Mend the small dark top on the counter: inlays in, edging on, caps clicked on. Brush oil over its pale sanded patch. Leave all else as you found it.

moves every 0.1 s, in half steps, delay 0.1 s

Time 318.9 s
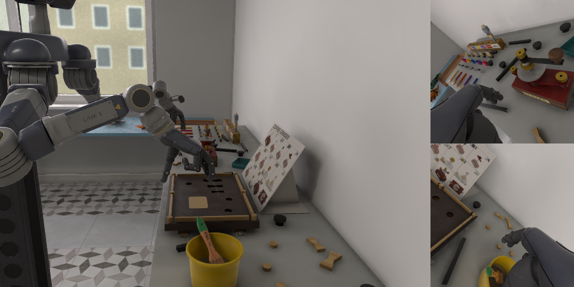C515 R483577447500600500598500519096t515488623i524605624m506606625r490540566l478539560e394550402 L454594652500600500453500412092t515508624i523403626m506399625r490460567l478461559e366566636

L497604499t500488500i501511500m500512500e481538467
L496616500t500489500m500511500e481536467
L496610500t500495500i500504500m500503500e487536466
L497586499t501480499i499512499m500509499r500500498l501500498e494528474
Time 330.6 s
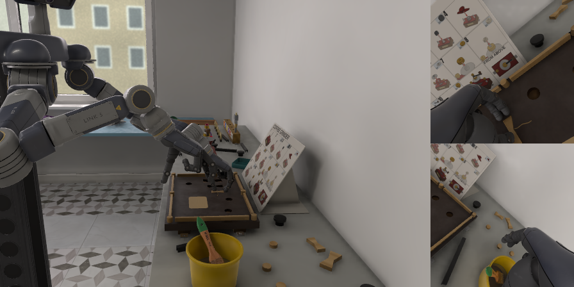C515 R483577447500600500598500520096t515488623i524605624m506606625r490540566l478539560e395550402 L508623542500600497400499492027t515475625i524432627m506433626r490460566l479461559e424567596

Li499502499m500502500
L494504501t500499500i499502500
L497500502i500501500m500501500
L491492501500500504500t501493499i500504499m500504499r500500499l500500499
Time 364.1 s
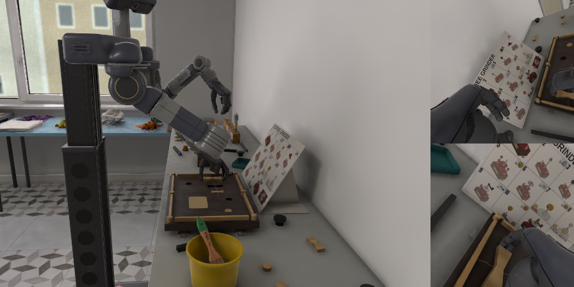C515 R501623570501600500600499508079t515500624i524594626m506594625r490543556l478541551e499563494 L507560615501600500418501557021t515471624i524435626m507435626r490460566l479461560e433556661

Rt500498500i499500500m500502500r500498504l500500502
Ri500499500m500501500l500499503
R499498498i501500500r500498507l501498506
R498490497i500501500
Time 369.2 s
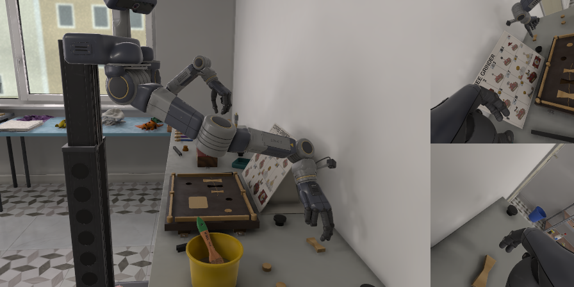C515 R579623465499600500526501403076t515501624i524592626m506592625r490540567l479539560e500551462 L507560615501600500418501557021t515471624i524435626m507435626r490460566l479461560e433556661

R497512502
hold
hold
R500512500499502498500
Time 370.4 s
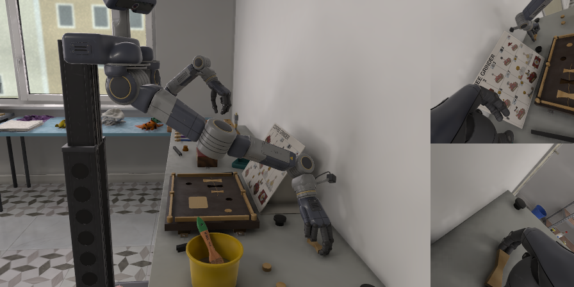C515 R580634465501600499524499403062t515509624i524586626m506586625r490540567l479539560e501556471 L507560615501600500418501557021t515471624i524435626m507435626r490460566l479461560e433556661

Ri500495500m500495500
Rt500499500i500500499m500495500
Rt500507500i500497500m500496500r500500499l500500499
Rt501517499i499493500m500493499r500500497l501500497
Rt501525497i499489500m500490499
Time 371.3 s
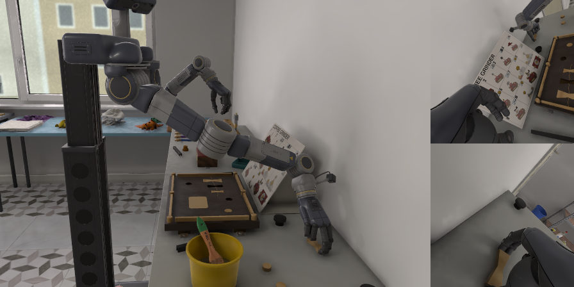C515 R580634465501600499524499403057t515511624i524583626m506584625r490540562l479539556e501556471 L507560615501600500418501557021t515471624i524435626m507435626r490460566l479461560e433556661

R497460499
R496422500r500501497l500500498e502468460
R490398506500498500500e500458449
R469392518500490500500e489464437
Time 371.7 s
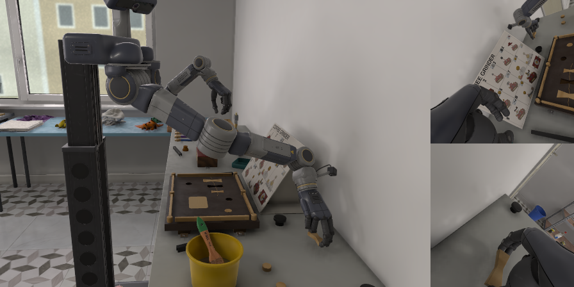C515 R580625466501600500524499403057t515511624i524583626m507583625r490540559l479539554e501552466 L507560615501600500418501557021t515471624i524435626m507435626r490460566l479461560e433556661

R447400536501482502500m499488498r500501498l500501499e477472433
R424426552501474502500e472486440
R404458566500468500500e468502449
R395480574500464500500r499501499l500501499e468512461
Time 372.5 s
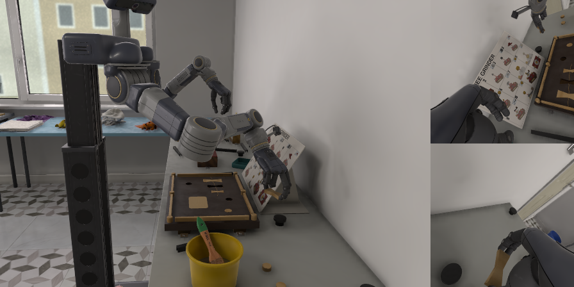C515 R547603490501600500560499420057t515511624i524583626m506583625r490542556l478541551e490549444 L507560615501600500418501557021t515471624i524435626m507435626r490460566l479461560e433556661

R398506588501460502500e508516521
R408512596499456503500e519516535
R418516602499454503500e528514548
R428522607501452502500e534514561
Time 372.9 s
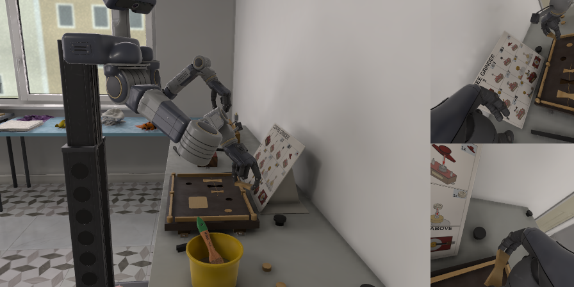C515 R525604509501600500582499442057t515511624i524583626m506583625r490542556l478541551e491553448 L507560615501600500418501557021t515471624i524435626m507435626r490460566l479461560e433556661

R439526613501450502500e534514570
R445528616501448502500e531512579
R449532614502448499500e526510580
R455536605502452499500e519510575
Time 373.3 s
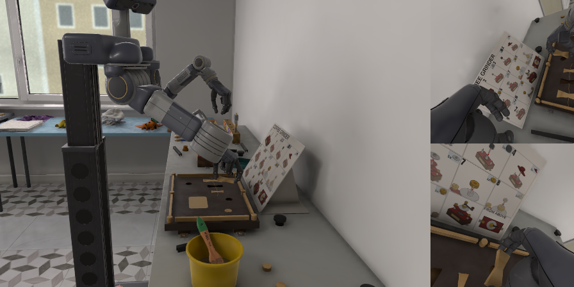C515 R512609534499600500597500477057t515511624i524583626m506583625r490542556l478541551e499556464 L507560615501600500418501557021t515471624i524435626m507435626r490460566l479461560e433556661

R461538592501460502500e512510567
R473538560501474502500
R486536527502486499500
R497522506
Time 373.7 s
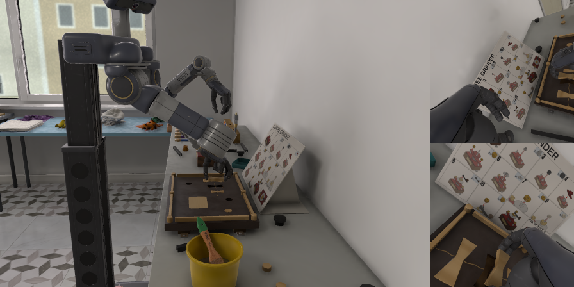C515 R504619555499600499600501507057t515511624i524583626m506583625r490542556l478541551e501559479 L507560615501600500418501557021t515471624i524435626m507435626r490460566l479461560e433556661

hold
hold
R499498498
hold
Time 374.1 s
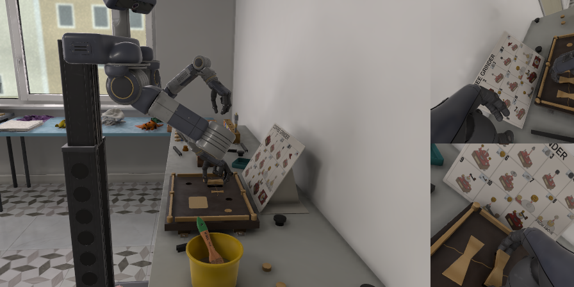C515 R504621555500600500600500508057t515511624i524583626m506583625r490542556l478541551e501559479 L507560615501600500418501557021t515471624i524435626m507435626r490460566l479461560e433556661

R498502497t500524497m500488498r500501500l500501500
R500506496
R500508496
R500508496
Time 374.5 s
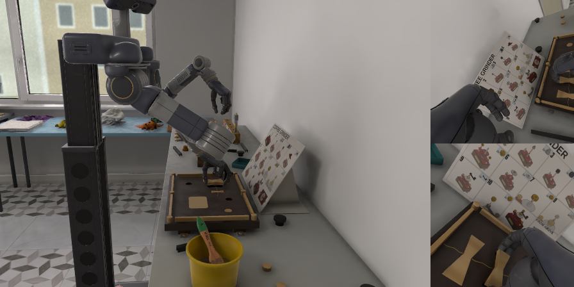C515 R504622555500600500600500508057t514511625i524583626m506583625r490543556l478542551e501559479 L507560615501600500418501557021t515471624i524435626m507435626r490460566l479461560e433556661

R499506498
R499506498
R497506499
R499504498
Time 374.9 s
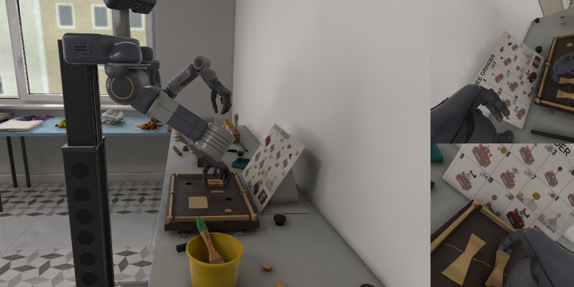C515 R504623555500600500600500508057t514511625i524583626m506583625r490543556l478542551e500560479 L507560615501600500418501557021t515471624i524435626m507435626r490460566l479461560e433556661

R497504499t502524496
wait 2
R499500498t501514499i500493500m500493499
Rt500501500i500499500m500499500
R499498498t500499500i500501500m500501500
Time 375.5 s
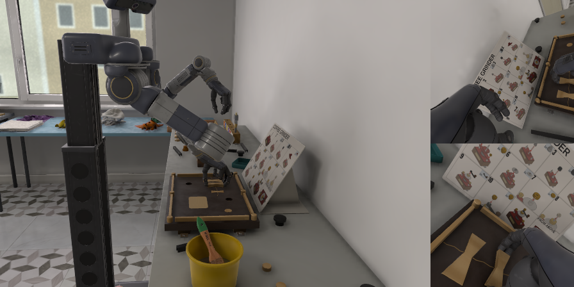C515 R504624555500600500600500508059t514509625i524583626m506583625r490543556l478542551e500560479 L507560615501600500418501557021t515471624i524435626m507435626r490460566l479461560e433556661

Rt500498500i500503500m500503500
Rt500498500i500504500m500504500
R499500498502500499500t500498500
Rm500502500
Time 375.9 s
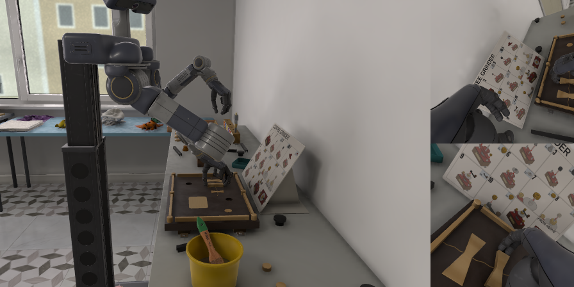C515 R504623555500600500600500508065t514507625i524587626m506587625r490543556l478542551e500560479 L507560615501600500418501557021t515471624i524435626m507435626r490460566l479461560e433556661

R497498499t500498500
R497490499
R499482498t501504500i500497500m500496501r500497510l501497509e506490503
R499482498499500503500t501511500i500489500m500488501e507488500
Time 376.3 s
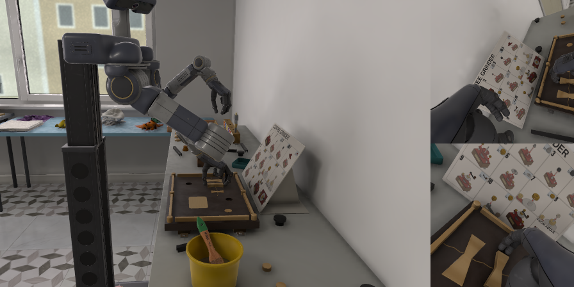C515 R504622555500600501600500508066t514506625i524587626m506587625r490541559l478541553e501559479 L507560615501600500418501557021t515471624i524435626m507435626r490460566l479461560e433556661

R498486497500500504500t501511500i500489500m500488500e503492498
R500492496500500504500t500511500i500490500m500493500
R501498497499500505500t500503500m500495500
R499500498t500503500i500497500
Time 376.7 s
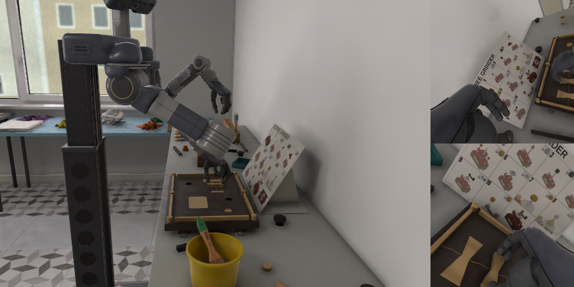C515 R504620555497600500600503508042t515518625i524574626m506576626r490540566l478539560e501558478 L507560615501600500418501557021t515471624i524435626m507435626r490460566l479461560e433556661

R497502499i500498499m500498499
R497504499t501511498i500494499m500494498r500501498l500500498
R499508498t500503499i500498499m500498499r500501500l501500500
R498512497t500499500i500502500m500501500r500500501
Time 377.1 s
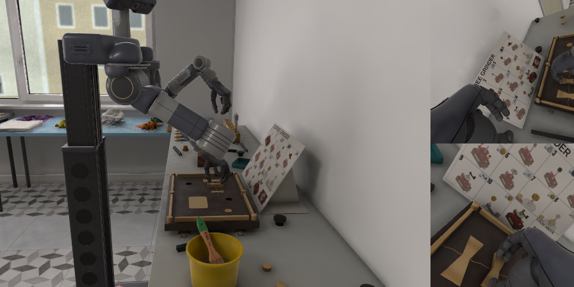C515 R504621555496600500600504508030t516525624i524569625m506570624r490540565l478539559e501559478 L507560615501600500418501557021t515471624i524435626m507435626r490460566l479461560e433556661

R497516495m500503501l500500501
R495520496t499496501i500503501m500503501
R495524496
R495526496m500503501
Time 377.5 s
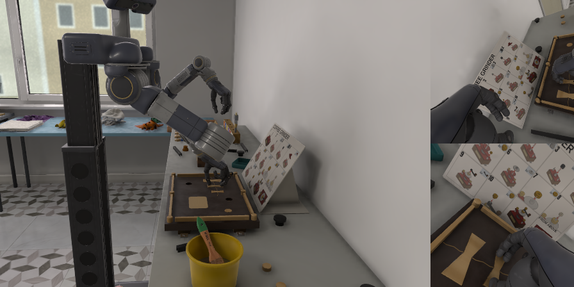C515 R504623555497600500600503508034t515521624i523571625m506571624r490540566l478539560e500560478 L507560615501600500418501557021t515471624i524435626m507435626r490460566l479461560e433556661

R494532494t500498500i501503501
R493534492t500499500m501504502
Ri501504502
Rm501505503
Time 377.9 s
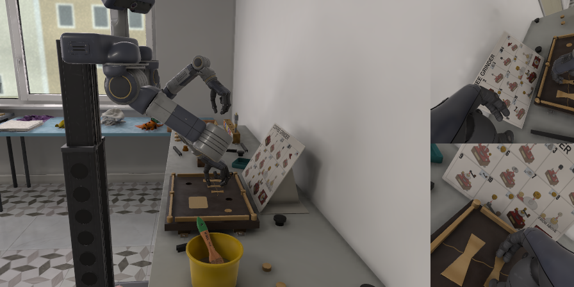C515 R504624555499600501600501508035t515521624i524570624m506570624r490540566l478539560e500560477 L506560615501600500418501557021t515471624i524435626m507435626r490460566l479461560e433556661

Ri501505502m501506503
Rt500500501
Ri501506502m501507503
R492528495t499495501i501512502m500512503
R500500500499500503500t499493500i500514501m500515502e505492504 L504500507
R511468496500500500500t499495500i500511502m500512503e512478493 L506500515
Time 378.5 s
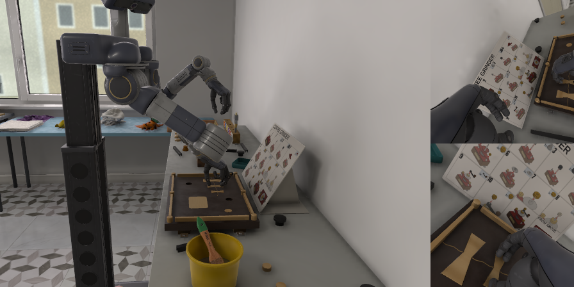C515 R504623555498600501600502508038t515520625i524572625m506573625r490540566l478539560e500561477 L506560615501600500418501557021t515471624i524435626m507435626r490460566l479461560e433556661

R535446456502498499500t500500499i500504501m500507502e507462445 L506500522
R547442410502496499500t500503500i500494499m500495499e496444391 L504498526
R554450387502496499500i500493499m500492498e481432369 L504498530
R559456384500494500500t500501500i500495499e464430372 L506500538
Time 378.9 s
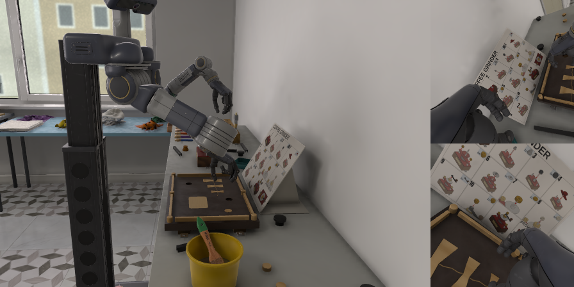C515 R512613542499600502600501510046t515518624i524578626m506580627r490540566l478539560e501553466 L509560621501600499418501557021t515471624i524435626m507435626r490460566l479461560e432556661

R564462388497494499500e452430382 L512502551
R567464389499494498500e441426396 L514504559
R567462389e434424407 L515504561
R564462388500496500500e432424424 L515504561
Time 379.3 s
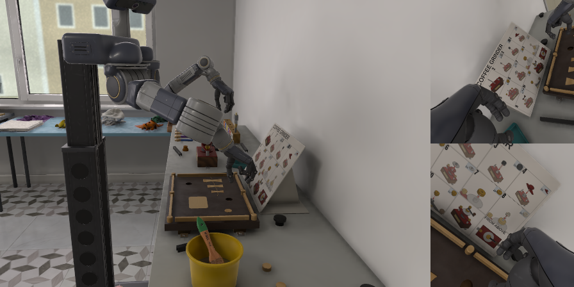C515 R528604514499600501599501514042t515519624i524575626m506576625r490540566l478539560e487533435 L512561634501600499418501557021t515471624i524435626m507435626r490460566l479461560e431555661

R560464386500494500500e431426438 L513502562
R554470382499494498500e431430450 L513504562e504496502
R544474377499494498500e433434461 L516502563e511484507
R533480371500494500500e434436471 L516502563501500502500
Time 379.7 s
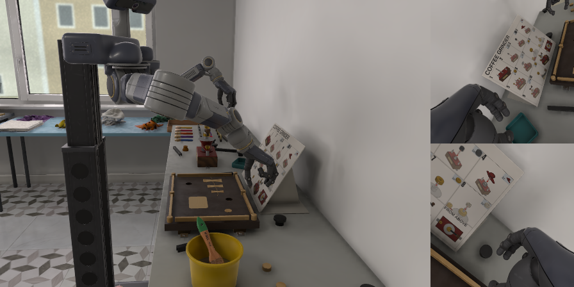C515 R539598492499600501598501518042t515518624i524575626m506576625r490540566l478539560e475520425 L515562646501600499418501557021t515471624i524435626m507435626r490460566l479461560e431554662

R522488368500494500500e439442480 L515504561
R511494368499494498500e443452485 L515504561
R505496370499494498500 L514502559
R500498370499494498500 L512502556
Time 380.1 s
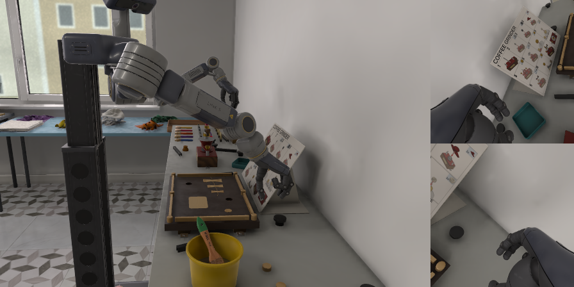C515 R543595463499600501598501522042t515518624i524575626m506575625r490540566l478539560e461508420 L519563660500600499418500557021t515471624i524435626m507435626r490460566l479461560e434549664

R499500368499494498500 L512502551
R496502368500494500500e442574481 L510502545
R496504375500494500500e459568489 L508500537
R497508388499494498500e482558497 L507502528
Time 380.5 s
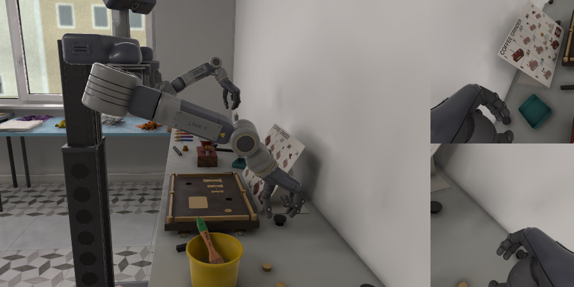C515 R543595434499600501597500525042t515518624i524575626m506575625r490540566l478539560e447517415 L522563671500600499418500557021t515471624i524435626m507435626r490460566l479461560e438546664

R499514419499494498500e496542500 L505502520
R498520453 L503502517
R499514482 L499500510
hold
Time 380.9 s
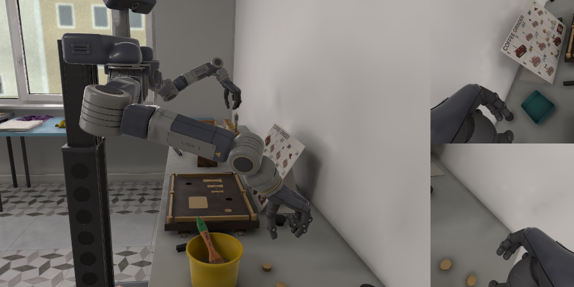C515 R542599418500600501596500528042t515518624i524575626m506575625r490540566l478539560e444528415 L523564676500600500418500557021t515471624i524435626m507435626r490460566l479461560e440543665

R498498501
hold
R497500499
R497506499e503506501 L500506500e501504502
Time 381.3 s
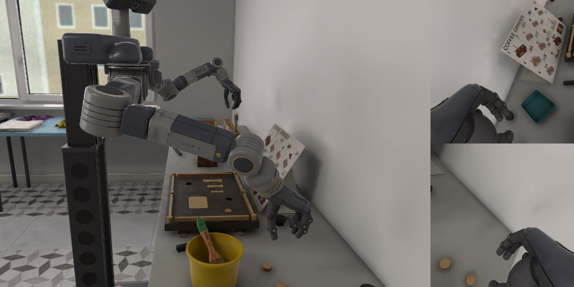C515 R542599418500600501596500528042t515518624i524575626m506575625r490540566l478539560e444528415 L523564676500600500418500557021t515471624i524435626m507435626r490460566l479461560e440543665

R498520501e503520501 L498520501e501516502
R498532501e503534501 L497534499e502532499
R498544501e505544501 L497544499e501542497
R497546499e504544500 L497546499e502542499
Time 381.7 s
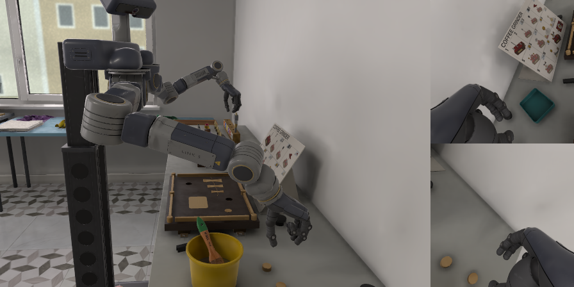C515 R542604418500600501596500528042t515518624i524575626m506575625r490540566l478539560e444532415 L523569676500600500418500557021t515471624i524435626m507435626r490460566l479461560e440547665

R497540499e503540501 L497540499e503540501
R497538499e503540501 L498538501e503540501
R498542501e503544501 L498540501e503542501
R498542501e503546501 L497542499e502542499
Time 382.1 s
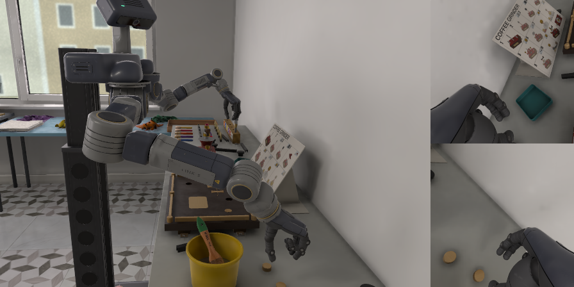C515 R542614418500600501596500528042t515518624i524575626m506575625r490540566l478539560e444541415 L523579676500600500418500557021t515471624i524435626m507435626r490460566l479461560e440556665

R500536500e503538501 L497536499e502536499
R499530498e503532501 L497532499e503532501
R497532499e503534501 L497534499e503534501
R497534499e503536501 L498534501e503534501
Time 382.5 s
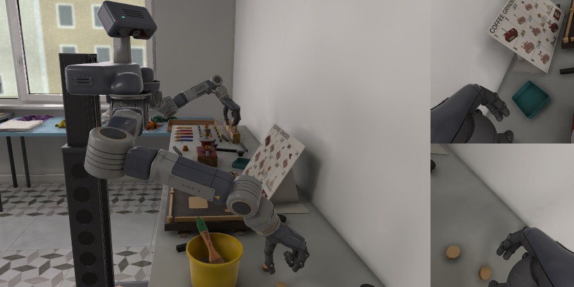C515 R542623418500600501596500528042t515518624i524575626m506575625r490540566l478539560e444550415 L523588676500600500418500557021t515471624i524435626m507435626r490460566l479461560e440565665

R498528501e502532499 L498528501e504532502
R498516501e502522499 L497516499e504522502
hold
hold
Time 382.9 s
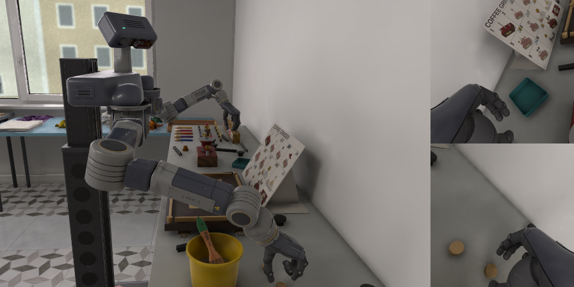C515 R542628418500600501596500528042t515518624i524575626m506575625r490540566l478539560e444557415 L523593676500600500418500557021t515471624i524435626m507435626r490460566l479461560e440572665

hold
hold
hold
R502496503498498501500
R503490505
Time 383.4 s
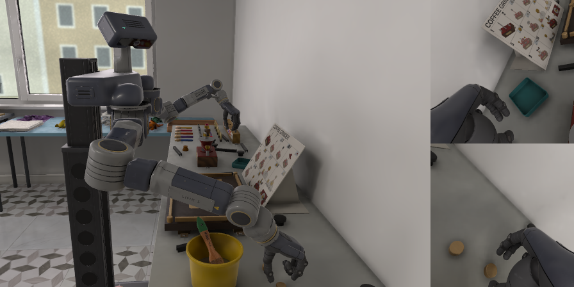C515 R542628418500600501596500528042t515518624i524575626m506575625r490540566l478539560e444556415 L523593676500600500418500557021t515471624i524435626m507435626r490460566l479461560e440572665

R502492503
hold
hold
R497508499
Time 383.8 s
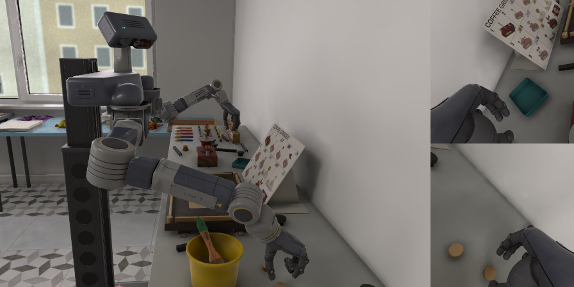C515 R543627419500600500596500529042t515518624i524575626m506575625r490540566l478539560e445556415 L523593676500600500418500557021t515471624i524435626m507435626r490460566l479461560e440572665

R497518499
R498524501
R498526501t500503500i500495500m500495500
R497524499t500511500i500487500m500488500
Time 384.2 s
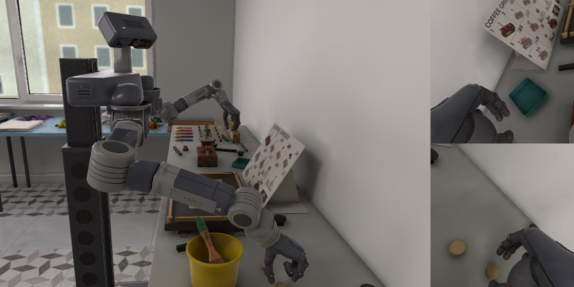C515 R543631419500600500596500529042t515519624i524575626m506575625r490540566l478539560e445559415 L523593676500600500418500557021t515471624i524435626m507435626r490460566l479461560e440572665

R497520499t500511500i500488500m500488500
R497512499499500498500t500510500i500493500m500494500
Rt500504500i500497500m500496500
Rt501507498i499495498m500495498r500500499l501500499
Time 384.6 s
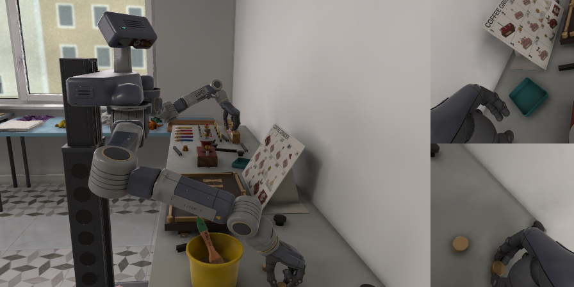C515 R543634419500600500596500529020t515528625i524563626m507564626r490540566l478539560e445561415 L523593676500600500418500557021t515471624i524435626m507435626r490460566l479461560e440572665

Rt503521492i498487495m499488494r500500497l501500497
Rt504530487i497484493m499485492
Rt503528489i498486495m499487494r500500497l501500497
R498498501t503530488i497484494m499486494r500500497l501500497
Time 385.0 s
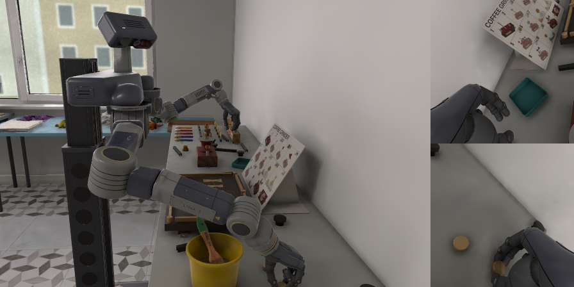C515 R543634419500600499596500529017t515530624i524561625m506562624r490540564l479539558e445561415 L523593676500600500418500557021t515471624i524435626m507435626r490460566l479461560e440572665

Rt504531487i497483494m499485494r500500497
Rt503528488m500487494r500500497l500500498
Rt503525490i497485494m501489495r500501497l500500498
R498496501t502520493i497487496m501491496l500501498
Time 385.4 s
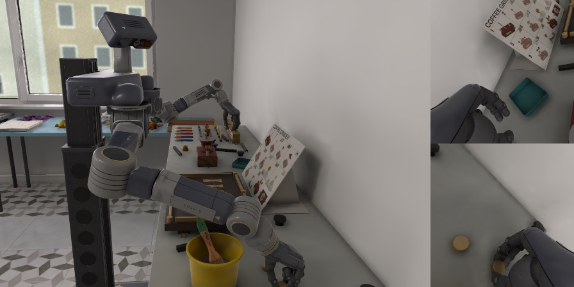C515 R543634419500600500596500529015t515531624i525562625m505561625r490540560l479539555e445561415 L523593676500600500418500557021t515471624i524435626m507435626r490460566l479461560e440572665

R498480508500498500500t502517495i497489497m500492497r500501498l500501498
R494462522500494500500t502516495i497490497r500501498e498474497
R487454556500482500500t502514496m500493498l500501499e491468496
R479454594502470499500t501512496i498491497m500495498r500501499e494470497
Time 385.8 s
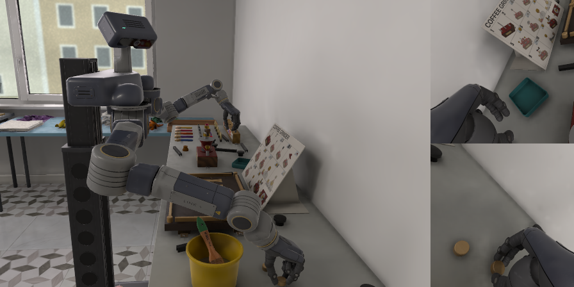C515 R543630421500600499595500531017t515530624i524562626m506561625r490541557l479540552e444558415 L523593676500600500418500557021t515471624i524435626m507435626r490460566l479461560e440572665

R476456616500462500500t501513496r500501499l500501499e499472498
R475460626500460500500t501515496i498490497m500494498l500501499e512474500
R472462630500458500500t502519494i498489496m500492497r499501499e522482501
R472464630500458500500t502520494i498488496e528484504 Le502500499
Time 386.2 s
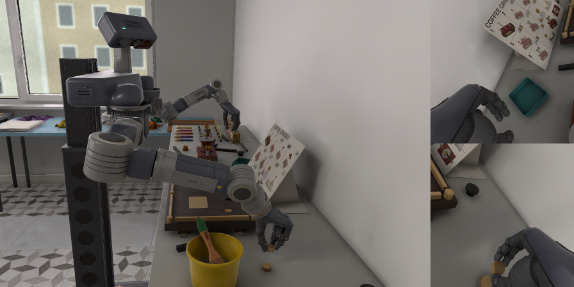C515 R538621445501600499584500555017t514530624i524562626m506561625r490542556l478541551e444551415 L523593676500600500418500557021t515471624i524435626m507435626r490460566l479461560e440572665

R472464630502458499500e542482508
R469466629503458501500e547484509
R461468627501458502500e551490512
R454472627500460500500t503517494i497489496e555488514
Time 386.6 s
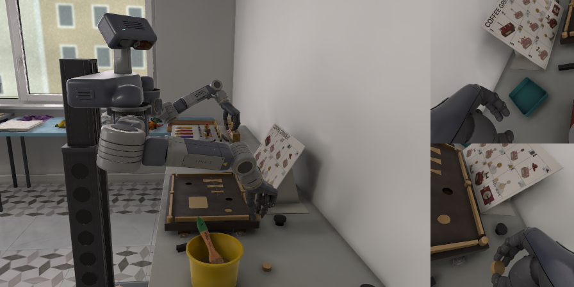C515 R533613474501600500562500578016t514530624i524561626m506561625r490543556l478542551e452547416 L523593676500600500418500557021t515471624i524435626m507435626r490460566l479461560e440572665

R442482622502460499500e555486519
R435486617502460499500t502516495m500493497e557488522
R424492612501462502500t502518495e558494524
R418496609501464502500e564494530
